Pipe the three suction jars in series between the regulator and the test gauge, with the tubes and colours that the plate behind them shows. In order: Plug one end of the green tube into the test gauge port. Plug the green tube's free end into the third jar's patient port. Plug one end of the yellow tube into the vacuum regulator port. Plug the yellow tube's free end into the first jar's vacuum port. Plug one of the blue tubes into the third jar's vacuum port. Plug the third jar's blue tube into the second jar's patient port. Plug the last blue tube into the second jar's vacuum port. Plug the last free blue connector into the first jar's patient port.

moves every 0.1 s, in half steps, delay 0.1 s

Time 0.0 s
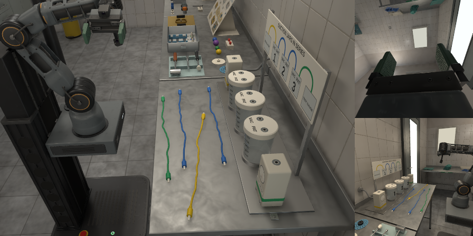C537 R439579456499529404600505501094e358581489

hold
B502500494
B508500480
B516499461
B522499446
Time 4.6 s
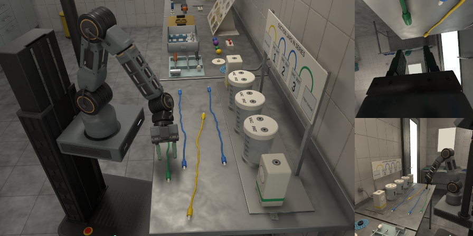C537 R481679424507565424600500509035e435578480

R496560496500504500500
R498548494
R500538494
R500526494
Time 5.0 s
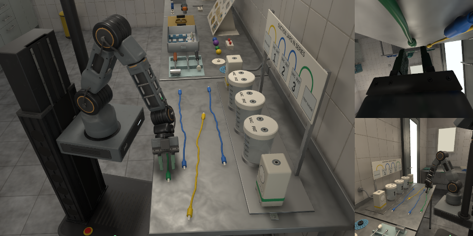C537 R480690424506565424600500507031e444582476

R500518496
hold
hold
R500502500500502500469
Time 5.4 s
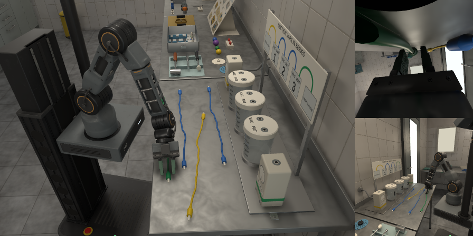C537 R481694423506564424600500507031e447584474

hold
hold
hold
hold
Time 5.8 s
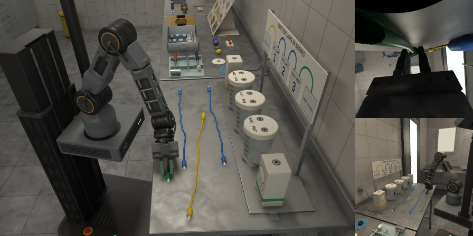C537 R480694423505564423600500506017e447584474

hold
hold
hold
R502492498504500498500
R502478496506502496500
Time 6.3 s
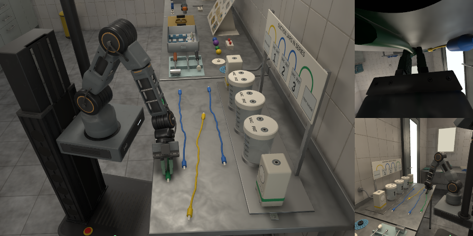C537 R480694423505564423600500506015e448584474

R502462490510506494500
R506450484516508492500
R513446470522512489500
R517446458526516485500
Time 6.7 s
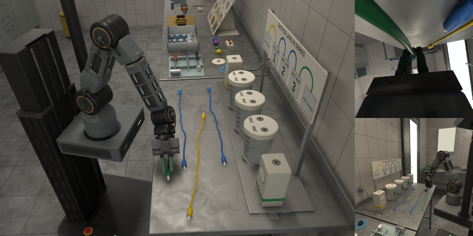C537 R481687421505570429600495503015e439580476

R521450449528518485500
R526456441526518483500
R528462439527518481500
R526464439527518481500
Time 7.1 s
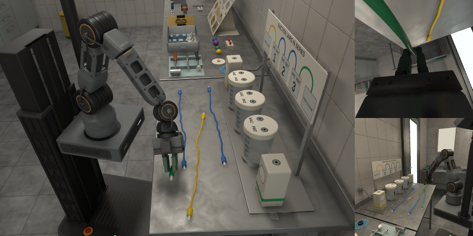C537 R486676410506582443598484488015e432578474

R526464439526518483500
R528466439524520483500
R530468441525522481500
R532466441525522481500
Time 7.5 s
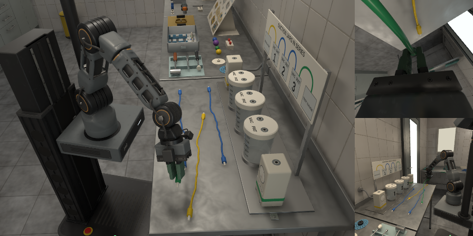C537 R491669397511590458592475470015e433580467

R534466445523522481500
R537466447523522481500
R543464453523522481500
R549464459523524481500
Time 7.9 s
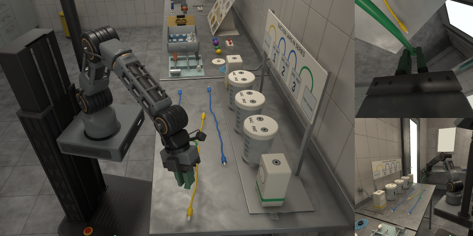C537 R498661385519594471581469451015e437585458

R555464470521524481500
R559464480521524481500
R562466492520524483500
R568470504520526483500
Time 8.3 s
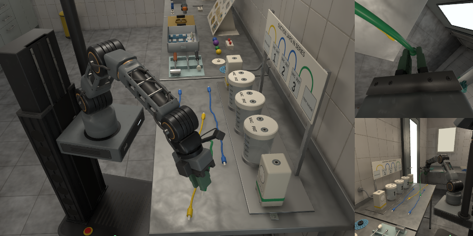C537 R511652377530594484564468430015e444594449

R570472516521526481500
R567476524521526481500
R565478532519526481500
R565482536519526481500
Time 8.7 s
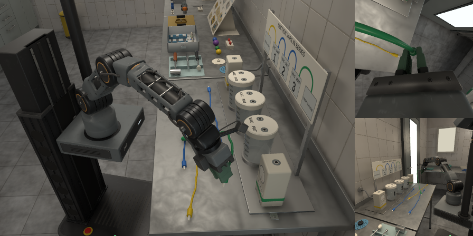C537 R524647380539592490547471417015e449598447

R563482540520526483500
R563484540520526483500
R565486538519526481500
R565486538519526481500
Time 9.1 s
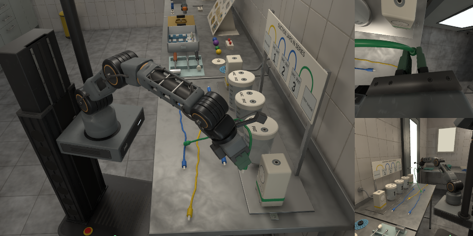C537 R538644387549587494526479406015e453600449

R565490532518526483500
R567494528520526483500
R561500520518524485500
R552504513514520486500
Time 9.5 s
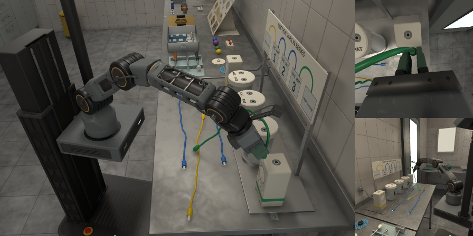C537 R553641394559581495505490401015e458604451

R538504507510514490500
R524502503506510494500
R512502500
hold
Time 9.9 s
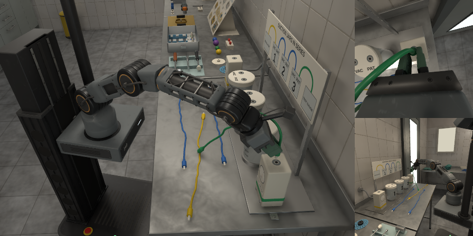C537 R561642396564576494493498400015e462609450

R500500500500500500500
hold
hold
R500504502
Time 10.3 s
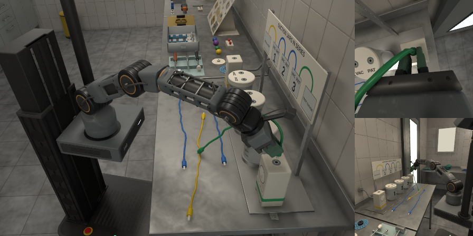C537 R562642396565576494492498400015e463610450

R502514504
R504520504
R502524502
R500522502
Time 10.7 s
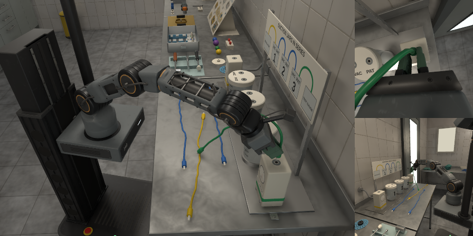C537 R562645396564576493492498400015e463609451

R500522502
R500516500
hold
hold
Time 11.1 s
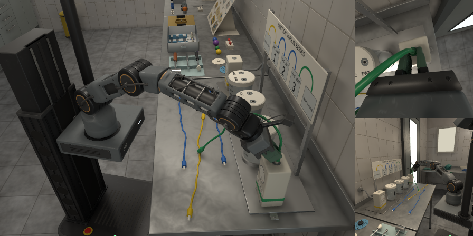C537 R562648397565576493492498400015e463609451

R500520500
R500530500502502504500
R500538502502512506500
R500540502502522508500
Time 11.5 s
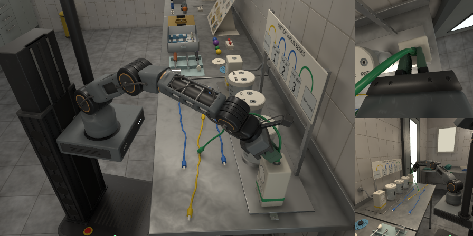C537 R562649397565575493491498400015e462609451

R500542502504532510500
R500546502506536510500
R500548504506532510500
R500550502506524510500
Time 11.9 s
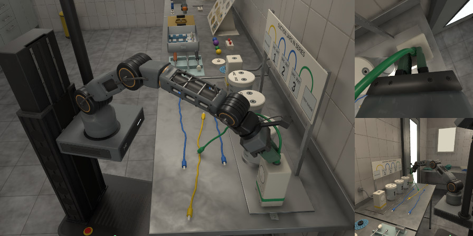C537 R562650397563575479471498404015e462605455

R500552502506502512500
R498554500506478514500
R498556498506464514500
R498554498504464512500
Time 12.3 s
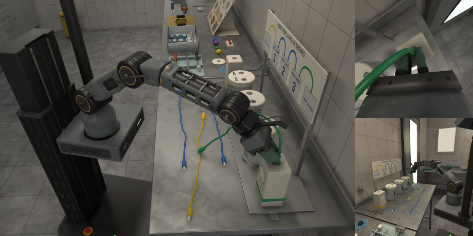C537 R562651397562576480472498404016e463606454

R498538498504478508500
R500520500502492506500
R500506500502498504500
R500498500502498502500
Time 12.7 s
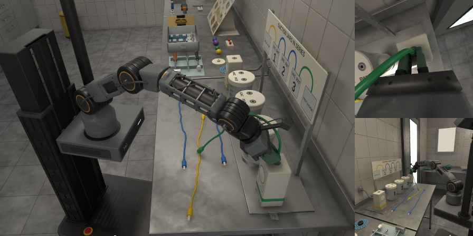C537 R562652397564576488484498401015e462608452

R500496500
R500494500500500500513
hold
hold
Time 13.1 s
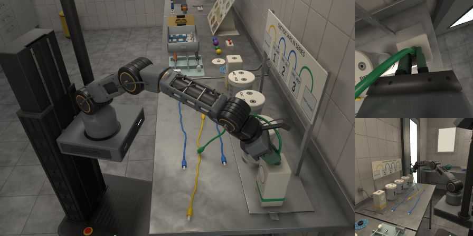C537 R562652397564577489485499401015e462608452

hold
hold
hold
R500502500
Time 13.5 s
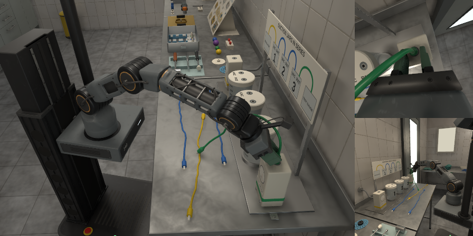C537 R562650397564576489485498401028e462608452

hold
hold
R490498502500500500514
R476494503502500502500
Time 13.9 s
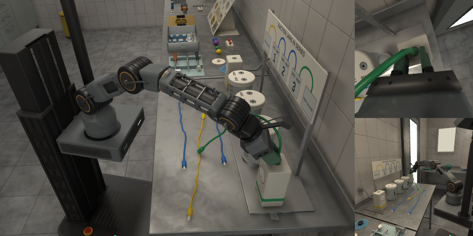C537 R562651397564576489485499401028e462608452

R456490511504500506500
R439494518504496512500
R427502532506492516500
R419512542506486518500
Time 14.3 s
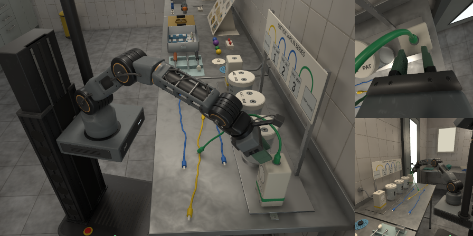C537 R554649399561579491486500401039e457600454

R421524552508482518500
R424536560507478520500
R428542566509476520500
R428544568509474520500
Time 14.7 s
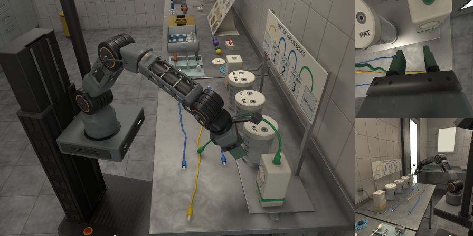C537 R537654410550586502498504400042e448590460

R430544566511474518500
R432546566511474518500
R432548566514478516500
R432548566514482516500
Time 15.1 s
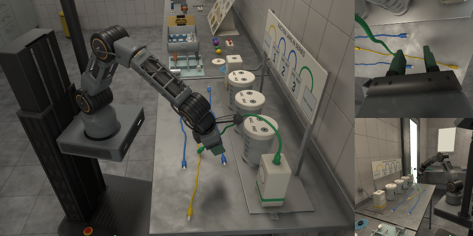C537 R521664426535592519517513402042e442584465

R434550562513486518500
R440554556513490518500
R451554547513494518500
R461550537512498516500
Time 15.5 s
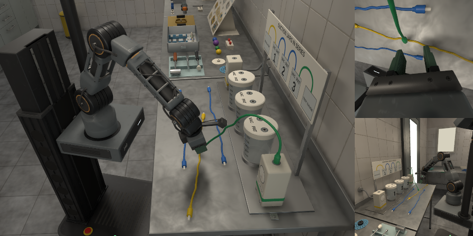C537 R509674438524593530523524406042e440583467

R475538523508498512500
R486528514506500508500
hold
R500504500
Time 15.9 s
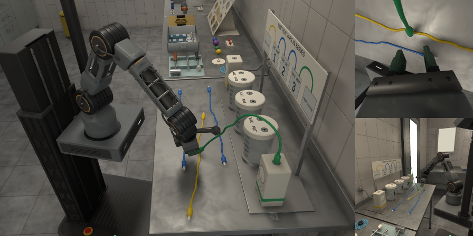C537 R503683444514592536521533408042e443584465

hold
hold
R508508506504500498489
R518516514506502498500
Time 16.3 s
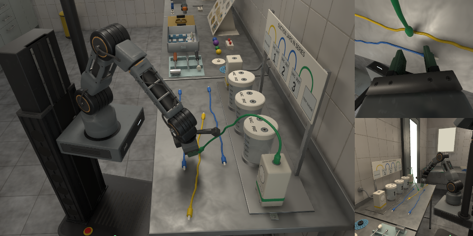C537 R503683444515592537521533408042e443584465

R529524521508504498500
R533526523508504496500
R531526519506504498500
R526520515504502498500
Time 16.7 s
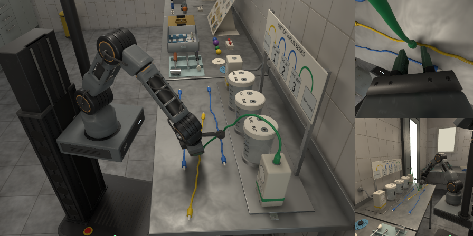C537 R510689449517589542519538410031e449589464

R518514510
R512510506
hold
hold
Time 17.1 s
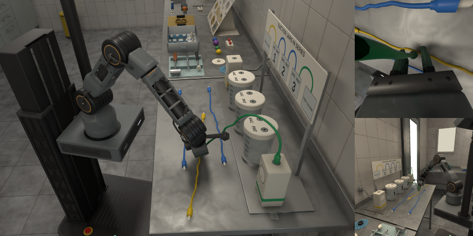C537 R513691450518589542520539410031e451590463

hold
R500500500500500500469
hold
hold
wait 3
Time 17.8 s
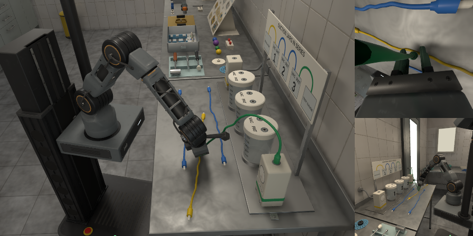C537 R513691450518589542520539410019e451590463

hold
hold
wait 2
R500486500498500498500
R504472500498502496500
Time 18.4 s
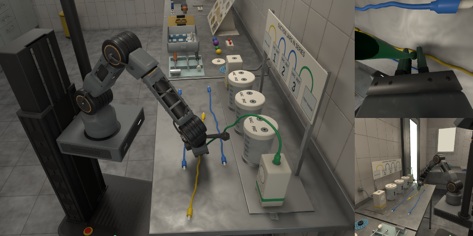C537 R513691450518589542520539410016e451590463

R510450496494502490500
R520432493492504484500
R534416491489506478500
R546408487485506474500
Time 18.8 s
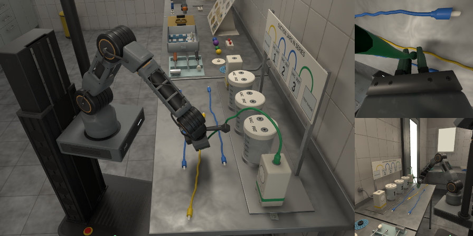C537 R515681450525589538521534408016e446586467

R558406484485506472500
R565408482485506470500
R569412480485506470500
R573414478485506472500
